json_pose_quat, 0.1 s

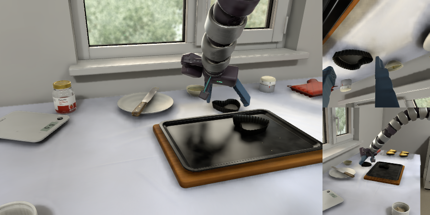R 815 152 37, 66 -3 -75, 15 99 9, 116. Camera -72 229 370, 91 11 -39, 12 -99 -1
{"arm": {"position": [0.815, 0.152, 0.037], "rotation": [0.352, 0.084, 0.932, 0.014], "gripper": 0.116}}

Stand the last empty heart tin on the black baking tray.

{"arm": {"position": [0.815, 0.149, 0.026], "rotation": [0.354, 0.084, 0.931, 0.015]}}
